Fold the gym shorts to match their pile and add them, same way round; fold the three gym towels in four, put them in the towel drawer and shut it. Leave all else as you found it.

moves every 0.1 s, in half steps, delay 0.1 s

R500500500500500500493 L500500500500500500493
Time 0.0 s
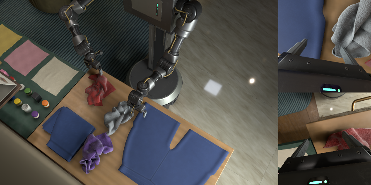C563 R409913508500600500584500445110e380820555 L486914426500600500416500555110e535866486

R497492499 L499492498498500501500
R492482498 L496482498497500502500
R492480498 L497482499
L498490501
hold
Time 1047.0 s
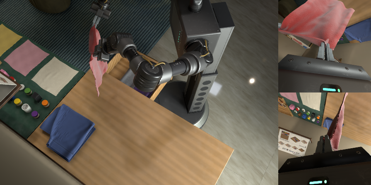C563 R427800512453576455588543480003e467755602 L433800463442576530492531405004e503736390

hold
hold
hold
L500500500
hold
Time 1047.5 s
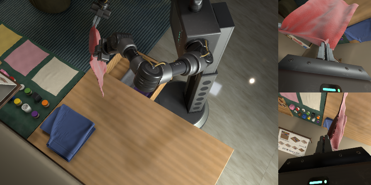C563 R427800512453576455588543480003e467755602 L433800463442576530492531405004e503736390

hold
hold
hold
hold
hold
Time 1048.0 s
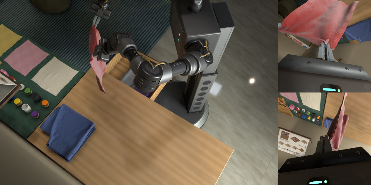C563 R427800512453576455588543480003e467755602 L433799463442576530492531405004e503736390

hold
hold
hold
hold
hold
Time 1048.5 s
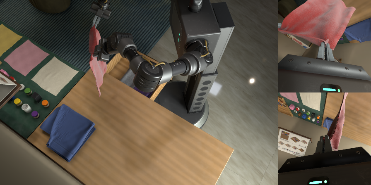C563 R427800512453576455588543480003e467755602 L433799463442576530492531405004e503736390

hold
hold
hold
hold
hold
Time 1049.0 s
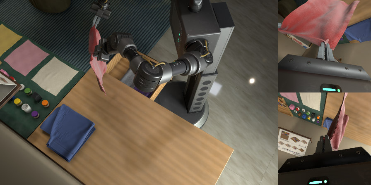C563 R427800512453576455588543480003e467755602 L433799463442576530492531405004e503736390

hold
hold
hold
hold
hold
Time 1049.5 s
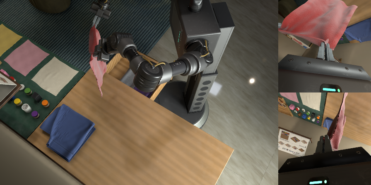C563 R427800512453576455588543480003e467755602 L433799463442576530492531405004e503736390

hold
hold
hold
hold
hold
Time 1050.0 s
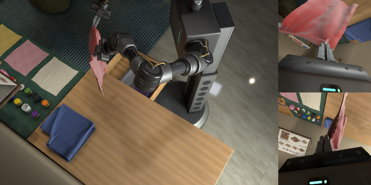C563 R427800512453576455588543480003e467755602 L433799463442576530492531405004e503736390

hold
hold
hold
B500500504
B500500513
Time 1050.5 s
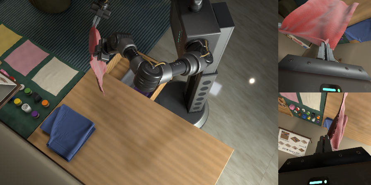C563 R427800511453576455588543480003e467755602 L433799463442576530492531405004e503736390

B500500526
R501498496 L503500494 B500500539
B500500550
B500500559
L502502494 B500500567
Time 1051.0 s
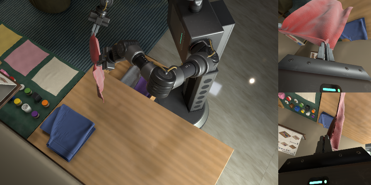C563 R428800488460576448590543494003e454755583 L441799441438576521506531405004e522736379

R503500499 B500500572
L503500499 B500500577
B500500579
B500500577
B500500575
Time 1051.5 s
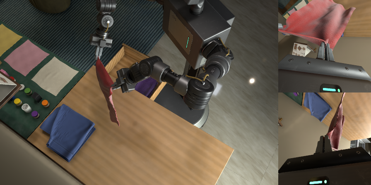C563 R439800447476576439588543519003e437755545 L465800405435576503532531410004e560736369

B500500571
B500500564
B500500558
R499498504 B500500547
L499500501 B500500536
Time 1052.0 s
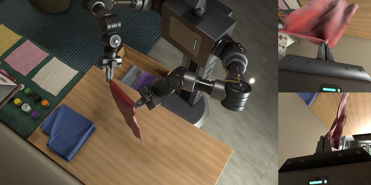C563 R457800416490576436582543538003e432755512 L492800382436576488552531420004e592736368

L497500503 B500500524
R495500504 B500500512
R494500505 L495498504
hold
R498498504
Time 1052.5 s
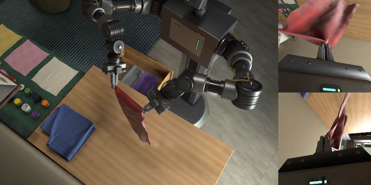C563 R460800411493576435580543542003e432755506 L497800379437576485555531423004e598736369

L503500500
hold
hold
hold
hold
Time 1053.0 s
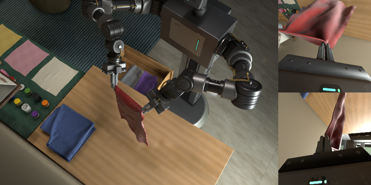C563 R461800411493576435580543542003e432755506 L497800379437576485555531423004e598736369

L498500501500500500500
hold
hold
hold
hold
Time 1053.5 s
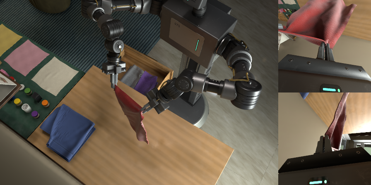C563 R460800411493576435580543542003e432755506 L497800379436576485555531423004e598736369

R493498488501498502500 L494498489499498498500
R483498473503498503500 L486498477499496498500
R472498453502498506500 L478498461499494498500
R464498441504496507500 L472498451497494497500
R459496432505494509500 L468496443497492497500
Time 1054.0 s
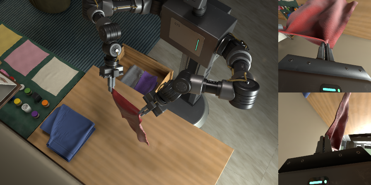C563 R455799403492577437578545545003e435755500 L492799372438576483558530424004e595737369

R459496432503494510500 L465496443497492497500
R459494435503494510500 L467496444497492497500
R461496441503494510500 L469496450497492497500
R464496444503494510500 L472496453496490498500
R469496447503494510500 L474498456496490498500e465496514
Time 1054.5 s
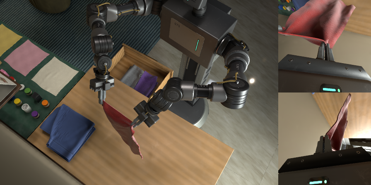C563 R444799387489579440571549551003e442753487 L484798358441578477564527428004e586739371

R472496451503494510500 L477498460497490497500
R474498456505494512500 L479498463497492497500
R475498464505494512500 L482500468497492497500
R479498468503492510500 L484498472496490498500
R484500474503494510500 L488498476496490495500
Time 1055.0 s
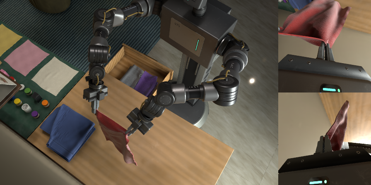C563 R438798376486580442564552557003e452751476 L478798349445579471570523432004e577739375

R486504480503494510500 L489502481496492495500
R489518483 L489518483
R491536486 L491540486
R494556489501500502500 L494558489
R495568494 L496566493
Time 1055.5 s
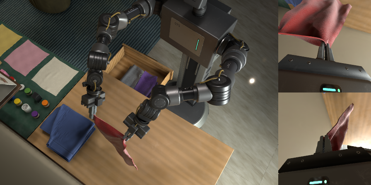C563 R435807371483581443560554559003e455755471 L475807344448579468572521434004e573743375

R502564506502500499500 L505562506502498499500
R512554521503500497500e474522519 L514554520503498497500
R521548535505498496500 L520548533506500498500
R525546539505498496500 L525546539506500498500
R526544538505500496500 L526544538506500498500e512510490
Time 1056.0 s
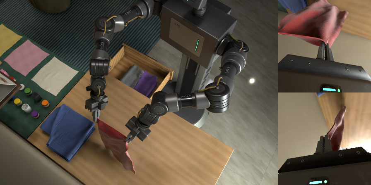C563 R439821378485583446561551561003e448762475 L480821351449581471573522435004e574750371

R525546536503502495500 L524546538
R522542536503502495500 L522544536504500499500
R525544539503502495500 L524544538506500498500
R526540541503500495500 L526540541506502498500
R526540541503500495500 L529538541506502498500
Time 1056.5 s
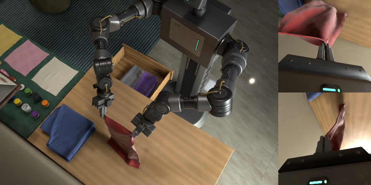C563 R445833387488585448564546561003e442769482 L486833361450583475572524435004e578754368

R526538541505502493500 L529538541
R527540542505502493500 L526538541504500499500
R526538541503502495500 L526540541506500498500
R527538542503502495500e485516520 L526540541506500498500
R527538542503502495500 L526538541506500498500
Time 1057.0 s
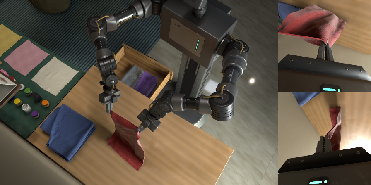C563 R451842397491586450567542561003e437775488 L492842370451585479572526436004e580759366

R527540542505500493500 L527538542506500498500e502512496
R526540541505500493500 L527540542504500499500
R526540541503502495500 L526540541504502499500
R525540539503502495500 L526542538506502498500
R525542539505504493500 L526542538506500498500
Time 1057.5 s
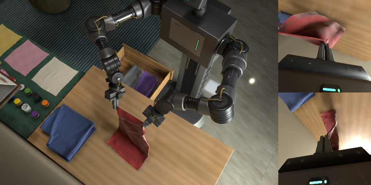C563 R458852408494588453570537561003e434781493 L499852381452586483572528436004e580764364

R525540536505504493500 L525540539506500501500
R525542539505506493500 L525542539506500501500
R525542539505506493500 L524542538507500499500
R525544539504506492500 L526544538e496528498
R525544539504506492500 L526544538504502499500e496530498
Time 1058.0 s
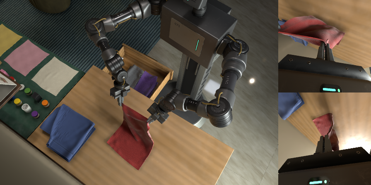C563 R465865418498590457576530558003e432789497 L507865391452587487572530438004e580772363

R524542538504506492500 L524542538506502501500e497534497
R525544539505506493500 L524544538507500499500
R524542538505506493500e497524513 L525542536507500499500
R525542536504506492500e497526515 L526542538507500499500
R525542536504506492500e497526515 L526544538506502501500
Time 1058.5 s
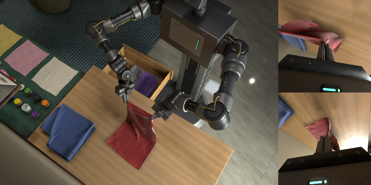C563 R471875427501591459580524555003e432796500 L512875400453588492572533439004e579781363

R525544539505506493500 L525544539506502501500
R524542538503506495500 L524542538506500501500
R525544539504506492500 L525542536507500499500
R524542538504506492500 L525542539507502499500
R525542539505506493500 L526544538507502499500
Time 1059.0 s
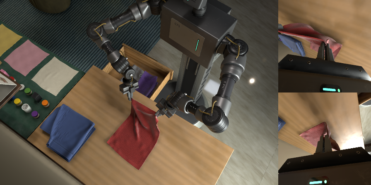C563 R478886437504593462584517552003e432805505 L519886410453588498571536440004e580794363

R525542539505506493500 L526542538507500499500
R525542539505506493500 L526542538507500499500e511546504
R524542538505506493500 L524542538507500502500e515548506
R524542538505506493500 L524542538507502502500
R522540536505506493500 L524540535507502499500
